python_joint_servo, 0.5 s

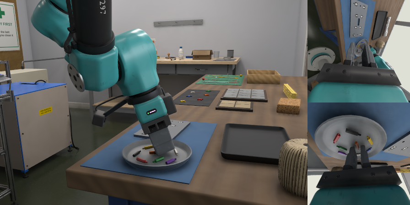R joints -22 50 107 -62 41 118, 656 -48 23, 24 -22 -95, 69 73 0, 13. L joints -5 36 90 29 34 -5, 703 155 151, 35 -59 -73, 12 -74 66, 22. Camera 249 -349 224, 77 60 -22, 62 -79 -2
right.servo_j([-0.387, 0.869, 1.865, -1.085, 0.714, 2.053])
right.gripper.move(0.013)
left.servo_j([-0.088, 0.630, 1.566, 0.499, 0.599, -0.091])
left.gripper.move(0.022)

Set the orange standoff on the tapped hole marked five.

right.servo_j([-0.386, 0.871, 1.864, -1.087, 0.713, 2.054])
right.gripper.move(0.000)
